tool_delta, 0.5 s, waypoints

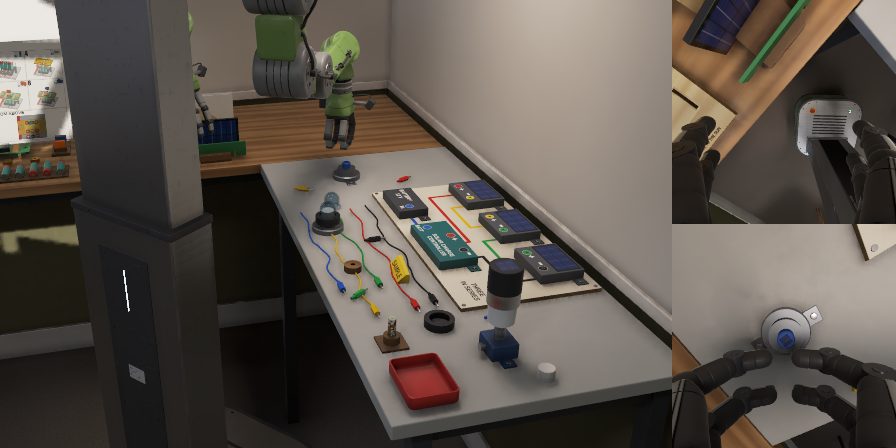R 10 727 1968, 0 100 0, -25 0 -97, 15, tips 18 -17 131, 18 14 130, -18 14 130, -18 -15 129. L -388 670 1983, 0 100 0, 82 0 -58, 126, tips 18 74 147, 18 -74 147, -18 -74 147, -18 74 147. Base. Camera 807, 0 43 90, 100 0 0

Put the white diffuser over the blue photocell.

R500501480499500500510t500496500i500506501m500506501r500494501 L499500500500500500500 B500500500
